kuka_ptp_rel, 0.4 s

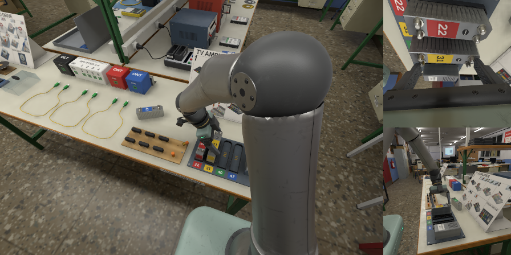R joints -43 25 2 117 -30 61 143, 377 197 99, 8 -52 -85, 98 20 -2, 102. Torso joints 534. Camera 1 174 676, 56 19 -81, 33 -94 0

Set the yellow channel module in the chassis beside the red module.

PTP_REL {A1 2.13, A2 1.62, A3 1.86, A4 -0.74, A5 -0.17, A6 -0.01, A7 -0.37}
GRIP(91.8)
